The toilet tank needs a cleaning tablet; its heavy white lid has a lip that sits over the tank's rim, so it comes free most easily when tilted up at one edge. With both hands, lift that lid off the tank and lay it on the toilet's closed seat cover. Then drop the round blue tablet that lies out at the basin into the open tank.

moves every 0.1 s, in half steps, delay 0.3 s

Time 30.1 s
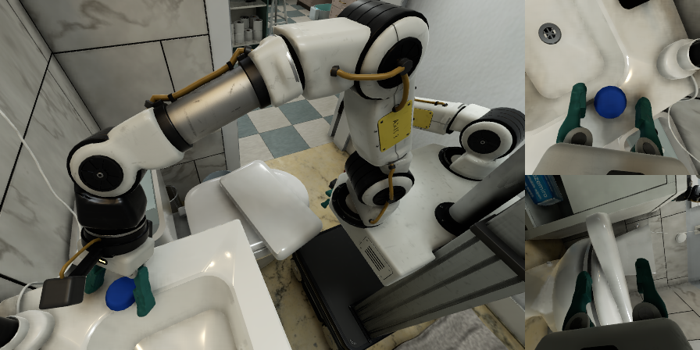C550 R566686380420499439501400501062e607608419 L455592274483587454405499532063e535528326

R500498500 L505506496500498497490
L505506496500498497490
hold
hold
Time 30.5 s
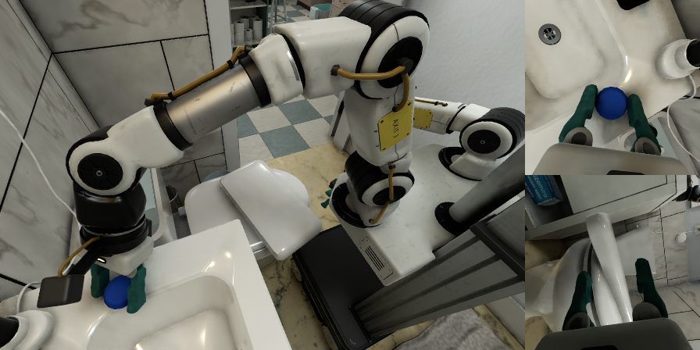C550 R567686380420499439501400501062e607608419 L455591274483587454405499532042e535528326

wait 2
L507462502
L509426508
L508430509
L507466505
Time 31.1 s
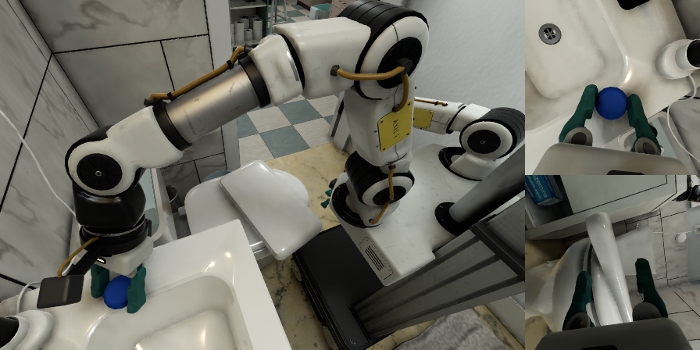C550 R566686380420499439501400501062e607608419 L455591274484587454405499532042e535528326

hold
L500498500
hold
L490498522500508500500
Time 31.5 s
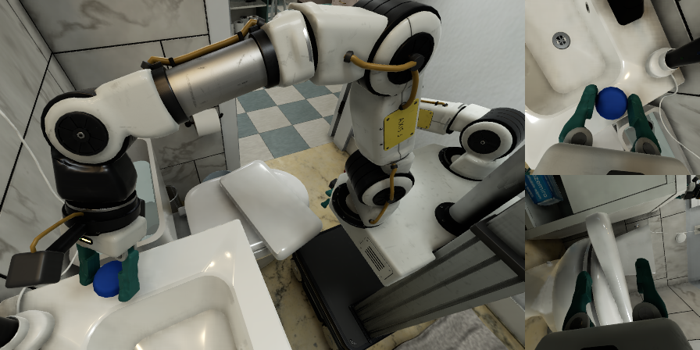C550 R566686380420499439501400501062e607608419 L456581275485587454405500532042e538527326

L470500560500518500500
L452500594500528500500
L444502606500532500500
L444502606500532500500
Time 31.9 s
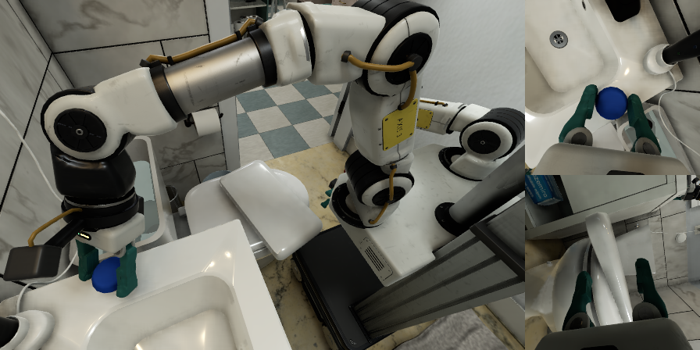C550 R566686380420499439501400501062e607608419 L454581278483587454406500535042e537527326

L444502606501532502500
L445502608501532502500
L447500607501532502500e468516512
L445500605500532500500e464520504
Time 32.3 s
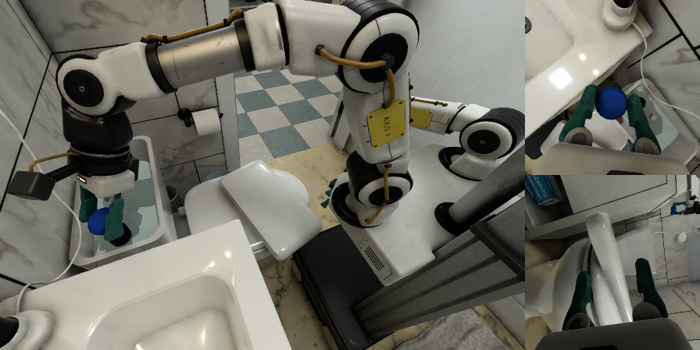C550 R566686380420499439501400501062e607608419 L443582298475587458416501554042e534528330

L444502606501532502500e457526500
L444504606501532502500e453532506
L444506606501532502500e450538509
L445512605501532502500
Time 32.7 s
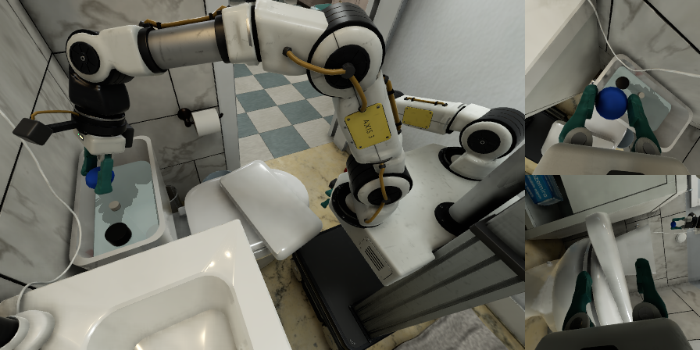C550 R566686380420499439501400501062e607608419 L433582317467587464427501569042e528532332

L446518602501532502500
L446528599501534502500e443562525
L446540597500534503500e443570528
L451560581500530503500
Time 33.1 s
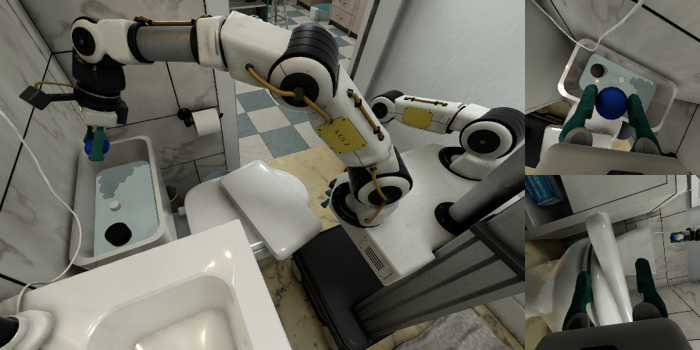C550 R566686380420499439501400501062e607608419 L419585341460588473446501584042e518539334

L461582562501526502500
L471598540501522502500
L480610523501518502500
L488610510501516502500
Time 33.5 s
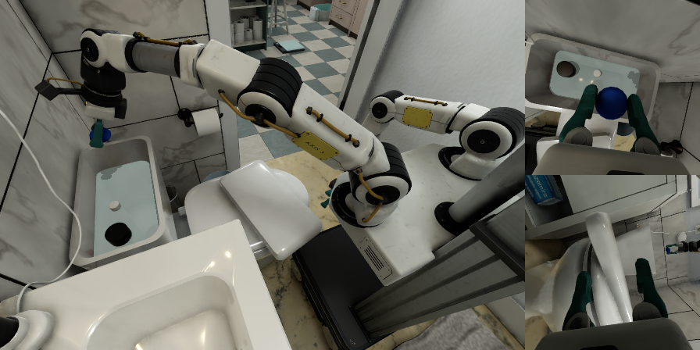C550 R566686380420499439501400501062e607608419 L409595359455588482465501594042e507552340

L493604504501512502500
L494588500501508502500
L499574498
L500552497498502501523
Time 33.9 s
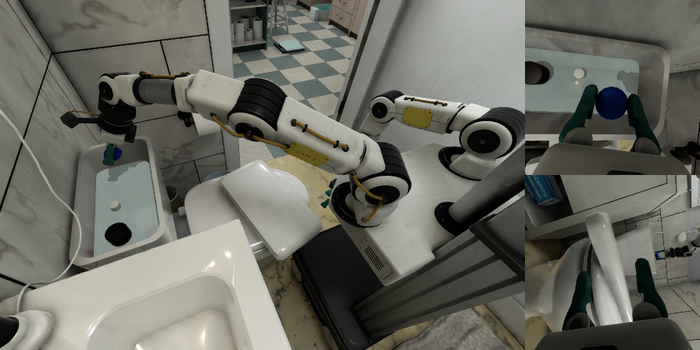C550 R566686380420499439501400501062e607608419 L404617364453588489477500597042e502561341

hold
L503504497
hold
hold
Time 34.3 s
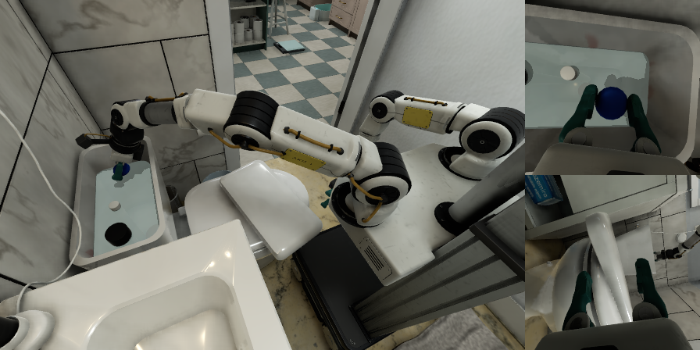C550 R566686380420499439501400501062e607608419 L404630364452587490480501598042e500566341

hold
hold
L503496500
hold
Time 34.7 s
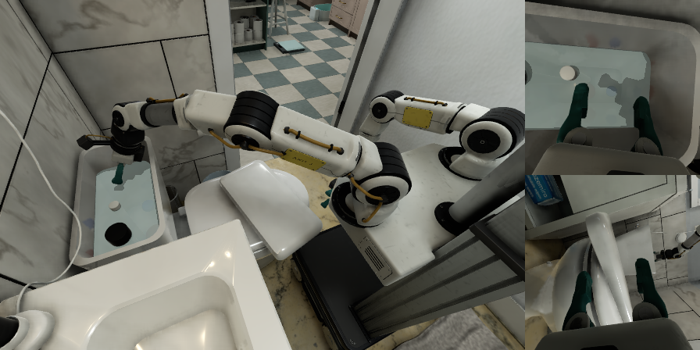C550 R566686380420499439501400501062e607608419 L404631364452587490480501598065e500567341

hold
hold
hold
hold
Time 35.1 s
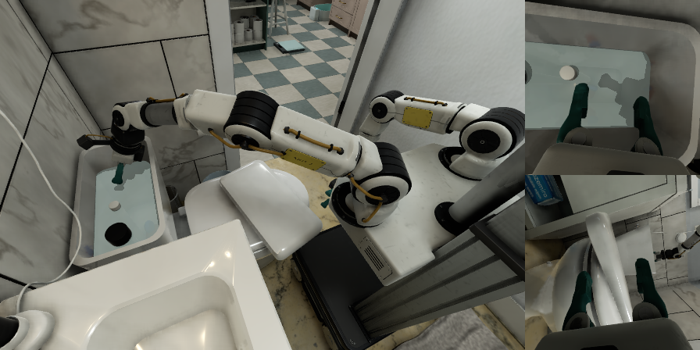C550 R566686380420499439501400501062e607608419 L404630364452587490480501598065e500567341

L502496496
hold
hold
hold
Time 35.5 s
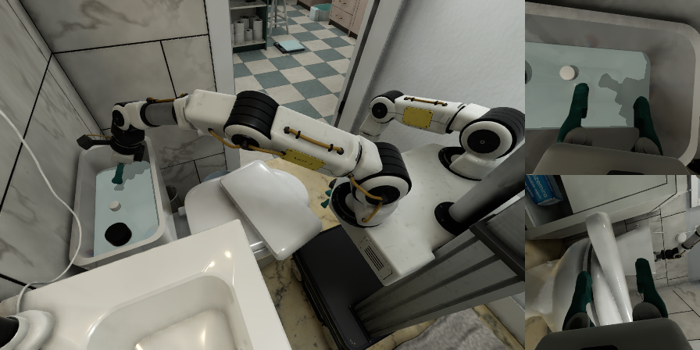C550 R566686380420499439501400501062e607608419 L404630364452587490480501598065e500567341

L511452501500500500508
L521408500
L539384493
L555392481
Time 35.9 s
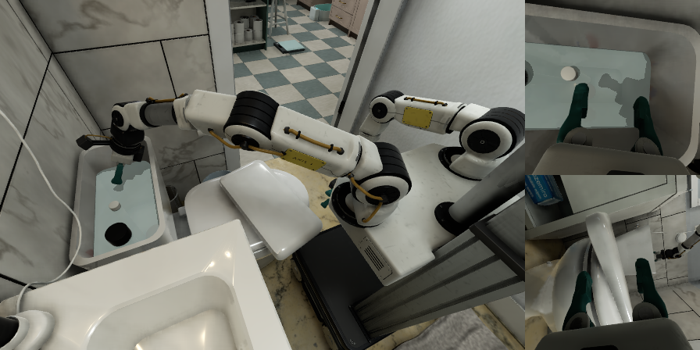C550 R566686380420499439501400501062e607608419 L404630363452587489480501598065e500566341

L567402471e563406472
L570414468e567416474
L550444478e547450484
L523476490e518482493
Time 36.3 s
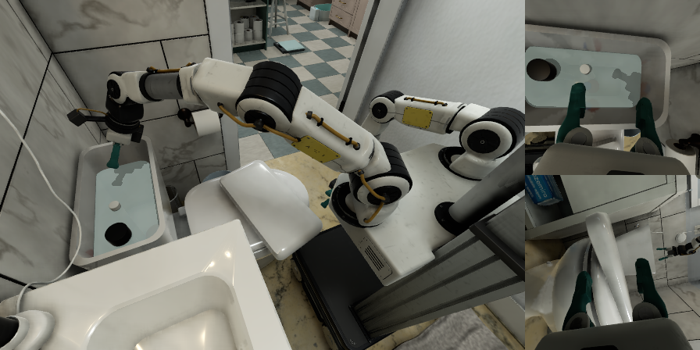C550 R566686380420499439501400501062e607608419 L412609362452587490480501598072e507552337

Le502498499
hold
hold
hold
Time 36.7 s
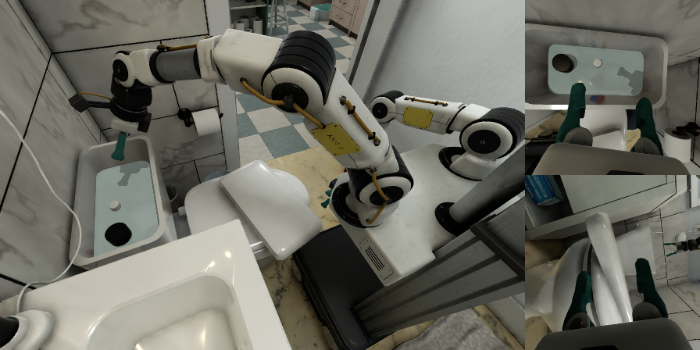C550 R566686380420499439501400501062e607608419 L420600358452587490480501598072e516541334

hold
hold
hold
hold
